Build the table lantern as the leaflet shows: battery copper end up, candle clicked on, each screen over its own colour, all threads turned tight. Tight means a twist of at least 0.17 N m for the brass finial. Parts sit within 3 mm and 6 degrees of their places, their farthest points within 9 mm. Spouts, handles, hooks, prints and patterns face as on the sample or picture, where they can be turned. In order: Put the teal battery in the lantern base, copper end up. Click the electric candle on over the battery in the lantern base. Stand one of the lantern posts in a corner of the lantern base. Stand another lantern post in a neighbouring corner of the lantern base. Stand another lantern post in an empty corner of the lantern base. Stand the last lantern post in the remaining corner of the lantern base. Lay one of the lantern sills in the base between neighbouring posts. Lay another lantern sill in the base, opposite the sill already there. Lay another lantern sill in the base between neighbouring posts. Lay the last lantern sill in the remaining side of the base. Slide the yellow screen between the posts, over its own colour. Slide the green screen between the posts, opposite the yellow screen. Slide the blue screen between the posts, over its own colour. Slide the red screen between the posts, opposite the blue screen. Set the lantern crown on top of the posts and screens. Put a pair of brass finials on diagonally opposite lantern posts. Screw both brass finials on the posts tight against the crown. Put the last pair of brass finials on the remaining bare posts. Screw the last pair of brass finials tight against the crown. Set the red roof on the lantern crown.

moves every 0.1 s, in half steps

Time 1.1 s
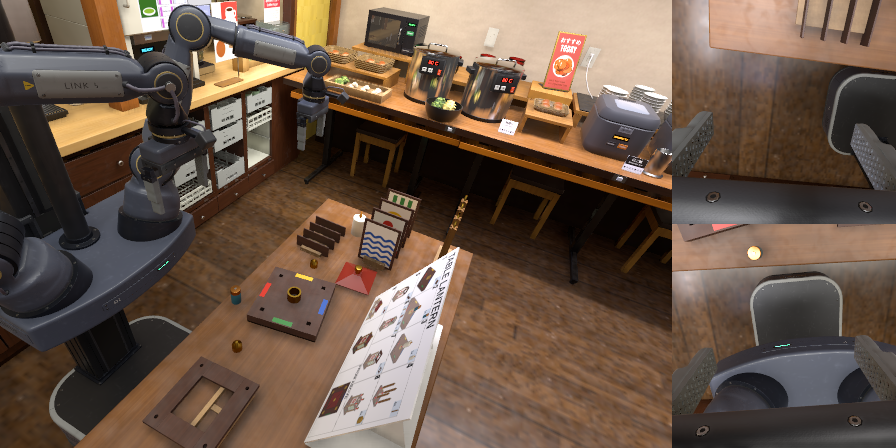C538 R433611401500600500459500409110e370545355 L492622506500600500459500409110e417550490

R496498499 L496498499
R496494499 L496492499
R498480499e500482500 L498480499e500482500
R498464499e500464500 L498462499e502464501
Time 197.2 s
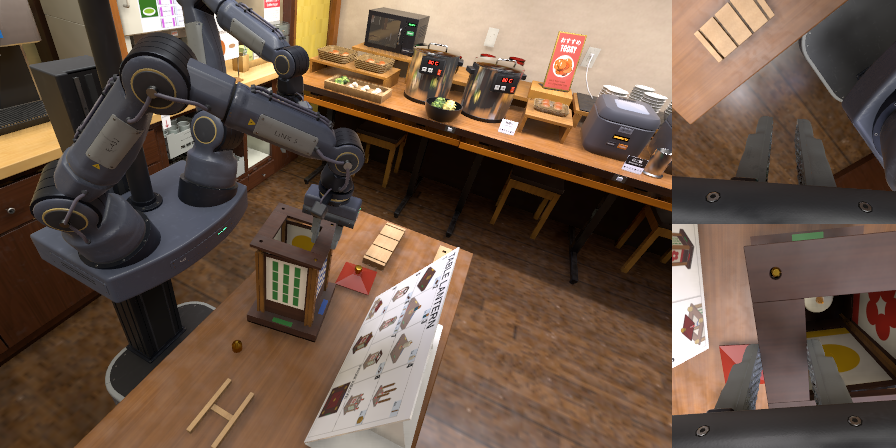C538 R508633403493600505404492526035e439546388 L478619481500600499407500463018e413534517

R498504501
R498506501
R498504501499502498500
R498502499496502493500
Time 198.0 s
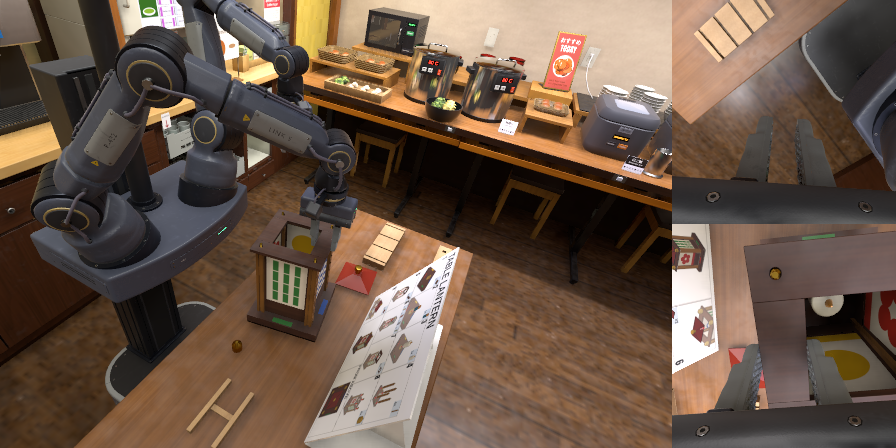C538 R508636403500600500404500527035e437544390 L478619481500600499407500463018e413534517

hold
R496500499
hold
hold
R498498499500500500515
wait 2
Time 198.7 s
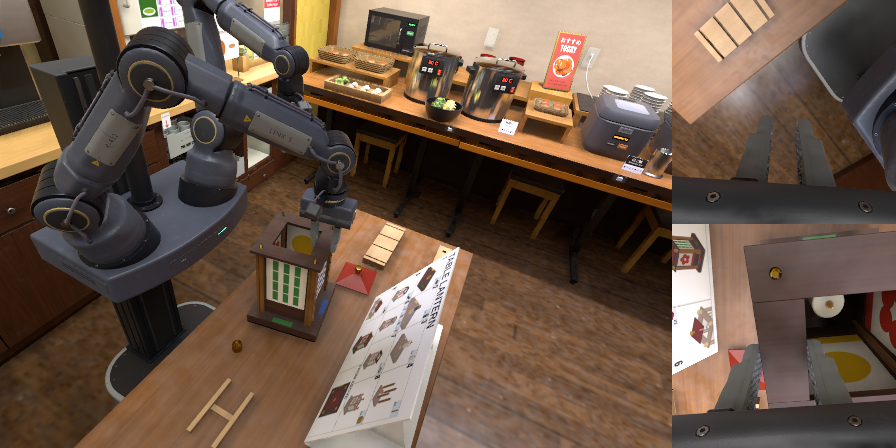C538 R508636403500600500404500526035e438544390 L478619481500600499407500463018e413534517

R496496499
hold
R498494499 L497498497500500500524
R498480499500498500500 L492492485500498500500
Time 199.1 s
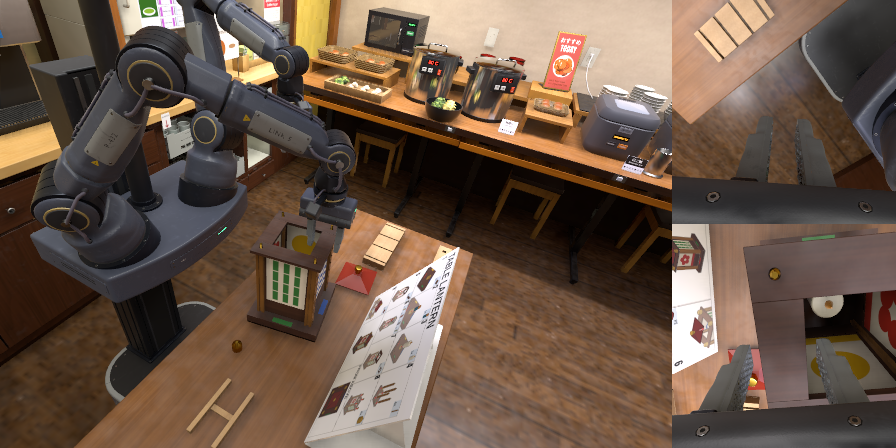C538 R507636403500600500404500527050e437544390 L478619480500600499407500463018e414534517

R497464495500494500492 L486488471
R495458476500488500500 L474494445501496498500
R493460452500480500500 L465506421502496501500
R491470422500470500500 L460516407500494500500
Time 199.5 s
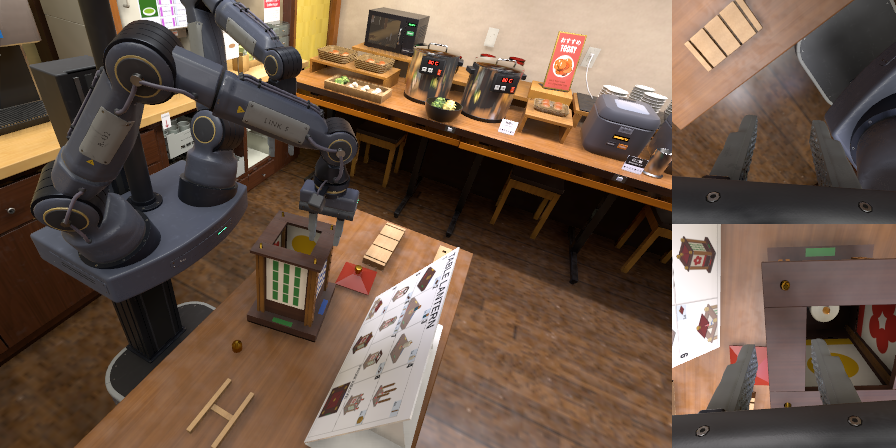C538 R507628398500600500402500518042e435542387 L473618470500600500408500461042e417534518

R489486403500464500500 L458522400500494500500
R487506394500462500500 L455526397500494500500
R489524395500462500500 L455528397498494501500
R490538399500464500500 L457528402498494501500
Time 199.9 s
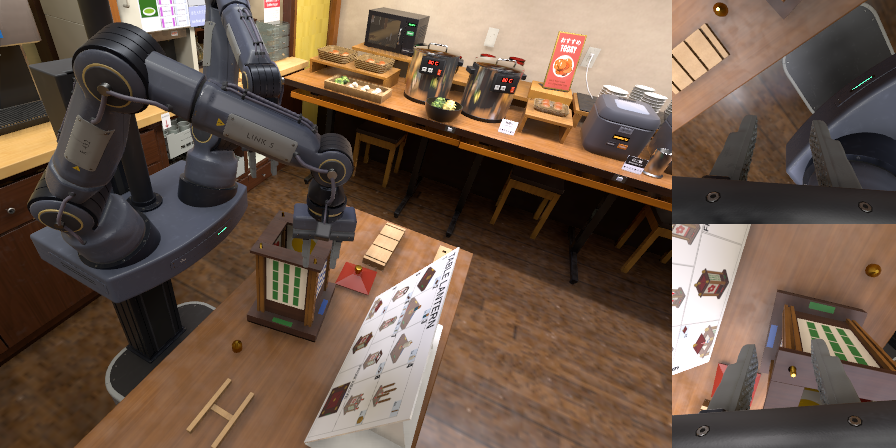C538 R505629377500600500400500491042e432542375 L465623449500600501410500457042e435531513

R489546401500462500500 L456530400498494499500
R489550403501462498500 L457532398498494499500
R490550405501462498500 L458532400498494501500
R490552405498462499500 L460534401499494502500
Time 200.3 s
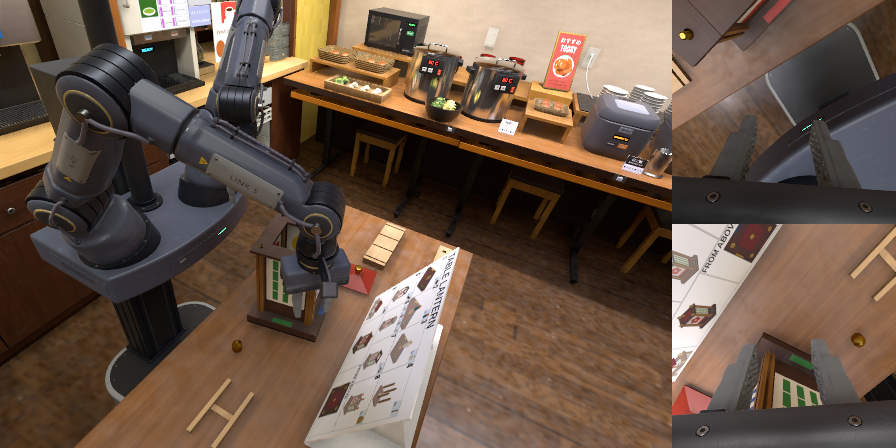C538 R503639356500600501407500464042e433547364 L456630428500600500412500453042e458531495

R490556405498460499500 L462538400500494500500
R491556410500462500500 L468542403498494499500
R489556409500462500500 L470546404498494499500
R491558410498462499500 L477550406498494499500
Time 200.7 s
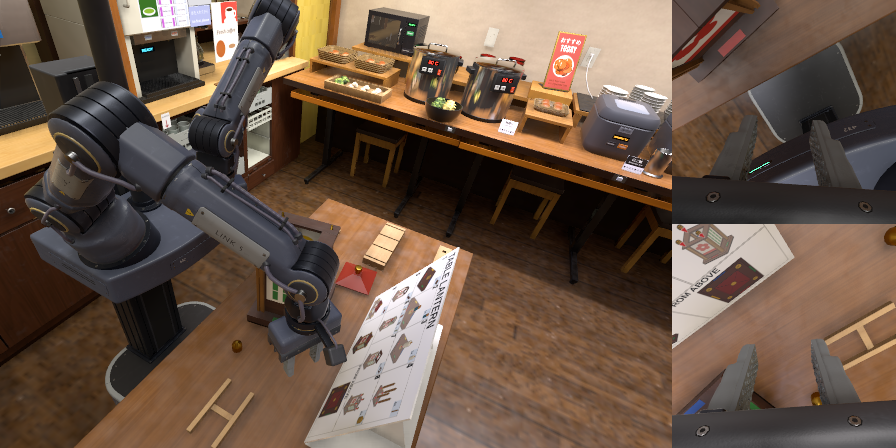C538 R501651336500600501421500439042e435555353 L449639407500600501414500449042e469537468

R491558410498462499500 L487554409498494499500
R490558412500462500500 L498562414
R492558412500462500500 L507570417498496499500e516558403
R492554419498464499500 L521574427498494499500
